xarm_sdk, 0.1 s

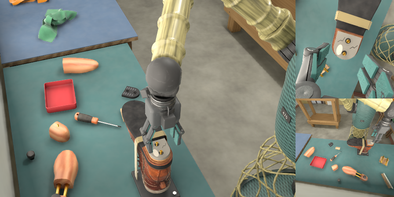R 673 129 279, 0 -1 -100, -99 -14 0, 70. Camera 854 807 1078, -15 -72 -68, -98 21 0
arm.set_servo_cartesian([673.2, 128.6, 278.7, 179.8, -0.3, -82.1])
arm.set_gripper_position(528)

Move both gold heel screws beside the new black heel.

arm.set_servo_cartesian([675.7, 119.7, 257.5, 179.8, -0.3, -82.1])
